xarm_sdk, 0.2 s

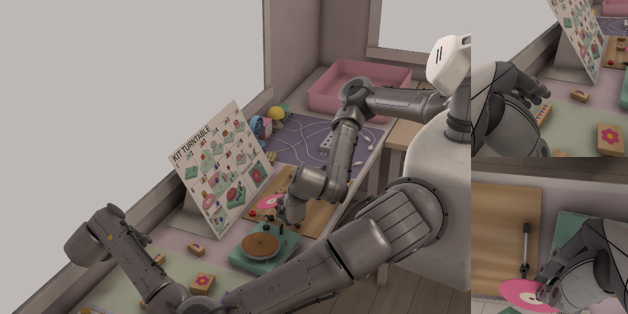R 557 -117 121, 86 -37 -35, -32 14 -94, 0, tips 17 43 134, 26 56 136, 6 59 135, -11 46 60. L 676 314 166, -29 -42 -86, -74 67 -7, 104, tips 9 10 133, 25 -112 135, 7 -113 135, -11 -113 131. Base. Camera -202 1037 1114, 53 -67 -51, -80 -60 -5
right.set_servo_cartesian([557.4, -116.7, 121.5, -110.6, -0.2, -113.2])
right.set_gripper_position(0)
right.move_thumb(17.3, 43.2, 134.3)
right.move_index(26.3, 55.8, 135.9)
right.move_middle(6.2, 58.6, 135.0)
right.move_ring(-11.0, 46.2, 60.1)
left.set_servo_cartesian([676.1, 313.7, 166.1, -175.1, -30.2, -134.9])
left.set_gripper_position(850)
left.move_thumb(8.8, 9.9, 133.1)
left.move_index(24.9, -112.5, 134.8)
left.move_middle(6.5, -112.5, 135.3)
left.move_ring(-11.4, -113.3, 131.3)
base.move(0.0, 0.0, 0.0)

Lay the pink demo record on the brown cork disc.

right.set_servo_cartesian([537.3, -66.3, 120.8, -110.5, 0.2, -109.2])
right.move_thumb(18.1, 55.2, 130.0)
right.move_index(24.6, 48.9, 133.6)
right.move_middle(6.1, 54.8, 132.9)
right.move_ring(-11.0, 46.0, 59.8)
left.set_servo_cartesian([676.0, 313.8, 166.1, -175.1, -30.2, -134.9])
base.move(0.0, -0.1, 0.0)
